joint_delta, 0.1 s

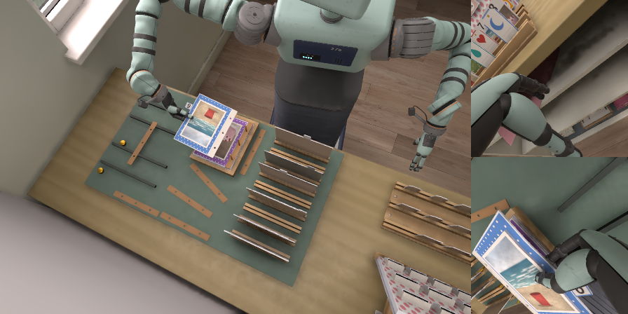R joints 95 120 -109 108 -46 72 -126, 389 -390 881, 17 97 -14, -1 -14 -99, 0, tips 13 32 104, 17 45 105, 3 45 105. L joints -34 43 22 142 58 -66 35, 287 383 721, -1 0 -100, -100 0 1, 81, tips 13 10 103, 18 -89 104, 3 -90 105. Torso joints 141. Base. Camera 839 -5 1832, -34 -19 -92, -26 96 -10

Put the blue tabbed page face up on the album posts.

R539504459500498503501499t501511496i500493497m500496498 L499501502501501500501500 B500500500
